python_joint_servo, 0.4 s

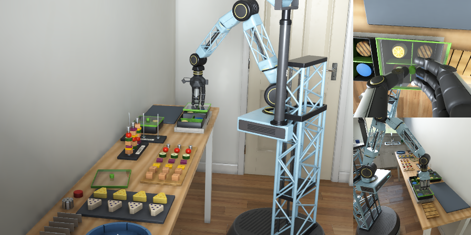R joints -21 19 -20 120 10 42 55, 596 29 986, 0 0 -100, 48 -88 0, 15, tips 0 -20 175, 30 14 177, 0 19 178, -30 15 177. Torso joints 477. Base. Camera -1100 2314 1688, 61 -75 -27, -77 -63 0
arm.servo_j([-0.360, 0.336, -0.356, 2.094, 0.175, 0.737, 0.962])
arm.gripper.move(0.015)
arm.move_thumb(0.000, -0.020, 0.175)
arm.move_index(0.030, 0.014, 0.177)
arm.move_middle(0.000, 0.019, 0.178)
arm.move_ring(-0.030, 0.015, 0.177)
torso.move(0.477)
base.move(0.000, 0.000, 0.000)

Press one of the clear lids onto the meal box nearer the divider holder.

arm.servo_j([-0.357, 0.347, -0.350, 2.098, 0.180, 0.722, 0.952])
arm.gripper.move(0.000)
arm.move_thumb(0.000, -0.017, 0.174)
arm.move_index(0.030, 0.015, 0.177)
arm.move_middle(0.000, 0.013, 0.176)
arm.move_ring(-0.030, 0.016, 0.177)
